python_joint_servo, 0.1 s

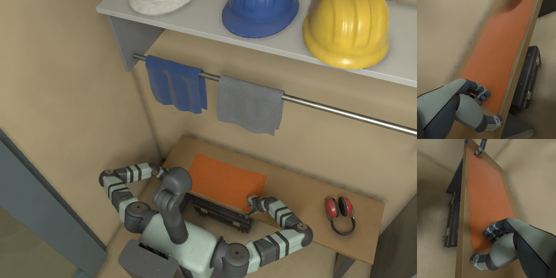R joints 74 45 76 100 34 17 -91, 471 -136 466, -7 -7 -99, 70 71 -10, 43, tips 12 12 105, 18 69 106, 3 68 105, -10 67 102. L joints 60 66 91 105 33 21 -91, 456 275 466, -9 4 -100, -91 41 9, 43, tips 13 -12 104, 18 -69 106, 3 -68 105, -10 -67 103. Torso joints 440. Camera -287 -379 2149, 51 31 -80, 43 -90 -8
right.servo_j([1.297, 0.783, 1.321, 1.745, 0.596, 0.299, -1.593])
right.gripper.move(0.043)
right.move_thumb(0.012, 0.012, 0.105)
right.move_index(0.018, 0.069, 0.106)
right.move_middle(0.003, 0.068, 0.105)
right.move_ring(-0.010, 0.067, 0.102)
left.servo_j([1.055, 1.157, 1.583, 1.828, 0.580, 0.359, -1.584])
left.gripper.move(0.043)
left.move_thumb(0.013, -0.012, 0.104)
left.move_index(0.018, -0.069, 0.106)
left.move_middle(0.003, -0.068, 0.105)
left.move_ring(-0.010, -0.067, 0.103)
torso.move(0.440)

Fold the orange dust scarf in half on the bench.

right.servo_j([1.211, 0.903, 1.293, 1.866, 0.372, 0.351, -1.719])
right.move_thumb(0.013, 0.012, 0.105)
right.move_index(0.018, 0.068, 0.106)
right.move_middle(0.003, 0.067, 0.106)
left.servo_j([0.948, 1.249, 1.541, 1.911, 0.302, 0.369, -1.715])
left.move_index(0.019, -0.068, 0.105)
left.move_middle(0.003, -0.067, 0.106)
left.move_ring(-0.011, -0.067, 0.102)
